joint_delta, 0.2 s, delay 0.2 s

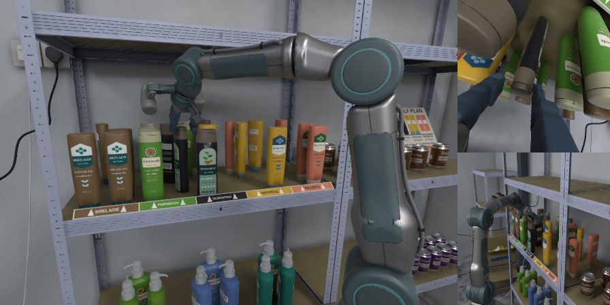R joints -44 4 88 -31 51 44, 525 346 1229, 71 14 -69, -20 98 -1, 52. Torso joints 43. Base. Camera -295 415 1333, 93 -29 -22, -29 -96 1

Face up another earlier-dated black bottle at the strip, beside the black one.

R523526479546509458500 B500500500
